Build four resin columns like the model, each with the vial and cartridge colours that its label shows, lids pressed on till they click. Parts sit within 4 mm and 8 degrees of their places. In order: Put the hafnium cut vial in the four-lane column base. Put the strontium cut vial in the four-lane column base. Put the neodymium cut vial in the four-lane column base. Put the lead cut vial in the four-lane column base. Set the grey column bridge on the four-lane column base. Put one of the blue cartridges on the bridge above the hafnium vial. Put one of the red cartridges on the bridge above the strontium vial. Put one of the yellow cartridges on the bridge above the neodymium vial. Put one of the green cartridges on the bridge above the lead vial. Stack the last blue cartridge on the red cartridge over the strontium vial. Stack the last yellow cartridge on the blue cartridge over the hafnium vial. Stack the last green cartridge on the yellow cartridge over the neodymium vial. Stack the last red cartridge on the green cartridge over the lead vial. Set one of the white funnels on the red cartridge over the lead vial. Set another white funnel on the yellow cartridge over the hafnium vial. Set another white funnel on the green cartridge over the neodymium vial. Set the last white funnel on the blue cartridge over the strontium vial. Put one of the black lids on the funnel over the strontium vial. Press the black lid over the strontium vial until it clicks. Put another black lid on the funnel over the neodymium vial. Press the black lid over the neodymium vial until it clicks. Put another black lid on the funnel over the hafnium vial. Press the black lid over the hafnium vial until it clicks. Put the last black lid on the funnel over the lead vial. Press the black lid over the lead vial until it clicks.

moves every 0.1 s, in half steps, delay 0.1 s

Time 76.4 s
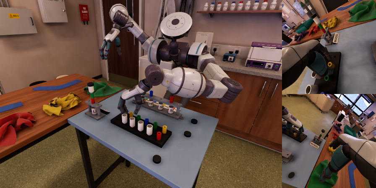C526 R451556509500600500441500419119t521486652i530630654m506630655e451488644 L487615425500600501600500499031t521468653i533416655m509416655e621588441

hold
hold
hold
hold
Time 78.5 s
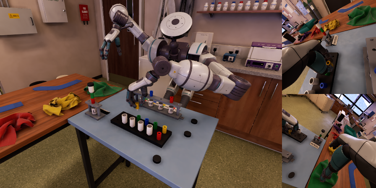C526 R451556509500600500441500419119t521486652i530630654m506630655e451488644 L498604432500600500600500504010t521460653i534430655m509429655e630583440

L588472553502490499500t502484495m499507496
L587476556503490498500e585484516
L586478554503492498500i498509497e584482519
L582482550502492499500e579484522
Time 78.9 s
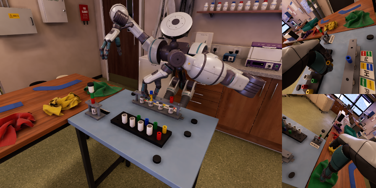C526 R451556509500600500441500419119t521486652i530630654m506630655e451488644 L517598444499600501599501511009t521459653i534431655m509430654e649580443

L568488542502492499500
L553494532503494498500
L532502519
L515506510
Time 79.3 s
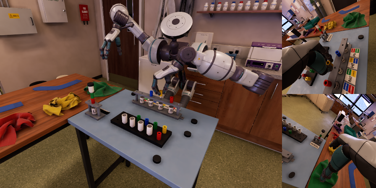C526 R451556509500600500441500419119t521486652i530630654m506630655e451488644 L531595453499600501599500516009t521459653i534431655m509430654e664578447

L506504503t502487496i498509497m500505498
Lt502489497i498507497m500504498
L500500500
hold
